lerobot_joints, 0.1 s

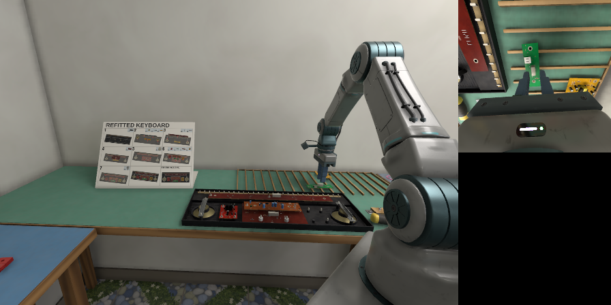R joints 48 44 0 91 -1 45 -97, 439 -419 50, 0 -1 -100, 76 -65 0, 21. Torso joints 494. Base. Camera 45 465 445, 71 -63 -30, -66 -75 1
{"j1.pos": 47.9, "j2.pos": 43.5, "j3.pos": 0.2, "j4.pos": 91.4, "j5.pos": -0.5, "j6.pos": 44.8, "j7.pos": -96.9, "grip.pos": 19, "t1.pos": 493.7, "forward.pos": 0.0, "left.pos": 0.0, "turn_left.pos": 0.0}

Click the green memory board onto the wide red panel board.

{"j1.pos": 47.7, "j2.pos": 43.9, "j3.pos": 0.2, "j4.pos": 91.9, "j5.pos": -0.6, "j6.pos": 44.0, "j7.pos": -96.7, "grip.pos": 19, "t1.pos": 493.6, "forward.pos": 0.1, "left.pos": 0.0, "turn_left.pos": 0.0}
